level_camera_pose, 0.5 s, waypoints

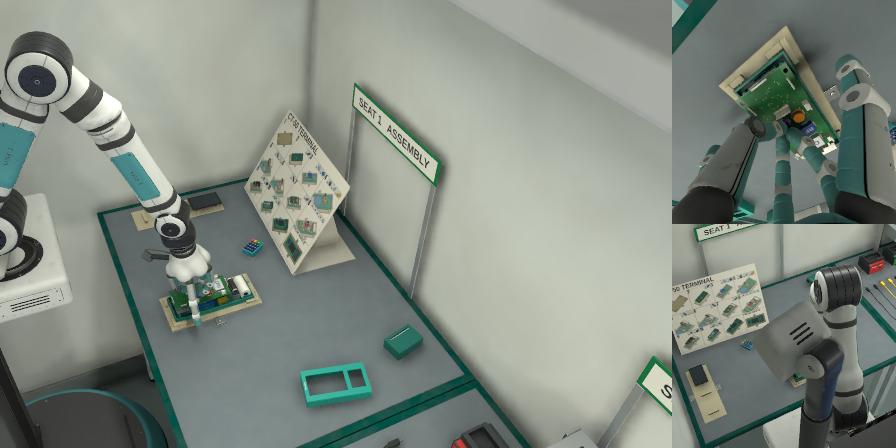R -261 1113 1049, 13 99 8, 88 -15 46, 2, tips 0 -8 145, 90 -29 145, 6 8 146, -7 7 146, -90 -29 145. Base. Camera 1182, 5 64 77, 100 -7 0
R435778512513599508588485546002t500500500i500500500m500500500r500500500l500500500 B500500500

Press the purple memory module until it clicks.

R435781512516598510587481545000t500505497i499500500m496495496r505496497l501501501
